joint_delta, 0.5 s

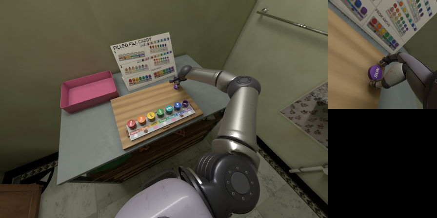R joints 105 59 52 75 79 37 -137, 605 -375 49, 0 0 -100, 97 -26 0, 53, tips 12 7 105, 20 72 105, 5 72 105, -8 34 55. Torso joints 770. Base. Head -26 55. Camera 116 -34 592, 51 -25 -82, -44 -90 0

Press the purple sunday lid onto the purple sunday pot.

R485494495493493483511485t500507500i500491500m500491500r500500500 B500500500
